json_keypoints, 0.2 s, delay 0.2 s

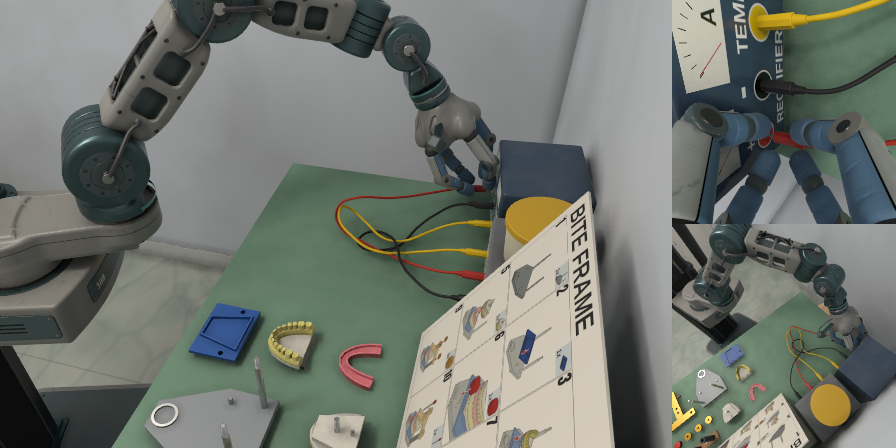R 784 120 59, 49 -11 -86, -43 83 -35, 30, tips 0 -29 158, 21 0 159, 0 21 159, -18 0 157. Base. Camera 533 -683 607, 1 78 -62, 100 -3 -2
{"arm": {"points": [724.9, 133.7, 162.0, 794.7, 99.3, 67.4, 773.3, 141.0, 49.7], "thumb": [0.0, -28.6, 157.6], "index": [20.5, 0.0, 159.1], "middle": [0.0, 20.5, 159.0], "ring": [-17.9, 0.0, 157.2]}, "base": [0.0, 0.0, 0.000]}

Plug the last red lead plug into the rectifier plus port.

{"arm": {"points": [724.7, 134.0, 161.9, 796.7, 95.4, 69.0, 771.1, 145.4, 47.8], "index": [29.9, 0.0, 158.6], "middle": [0.0, 30.6, 158.7], "ring": [-17.8, 0.0, 157.3]}, "base": [-0.1, 0.0, 0.000]}
